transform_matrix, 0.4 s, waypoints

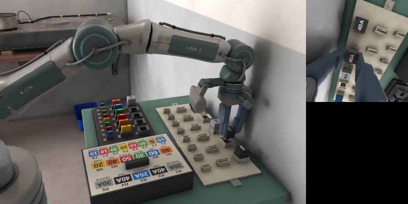R 753 45 861, -1 0 -100, -98 -18 1, 29. Base. Camera 450 -644 1336, 10 88 -46, 99 -11 0
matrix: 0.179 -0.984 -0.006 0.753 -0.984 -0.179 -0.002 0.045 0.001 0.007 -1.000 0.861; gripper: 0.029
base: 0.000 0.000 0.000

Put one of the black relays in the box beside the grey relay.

matrix: 0.179 -0.984 -0.003 0.633 -0.984 -0.179 0.000 0.132 -0.001 0.003 -1.000 0.893; gripper: 0.000
